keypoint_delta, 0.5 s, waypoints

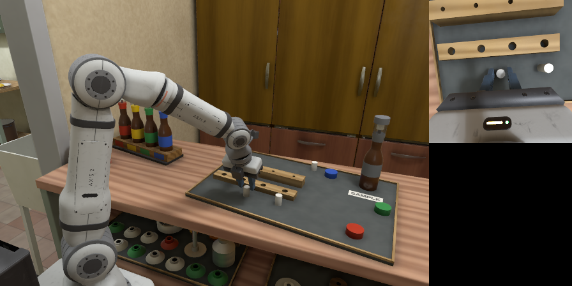R 99 485 831, 20 92 35, 86 0 -51, 29. Base. Camera 1662, 0 38 93, 100 1 0

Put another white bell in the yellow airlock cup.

R498485501512499494489499507 B500500500
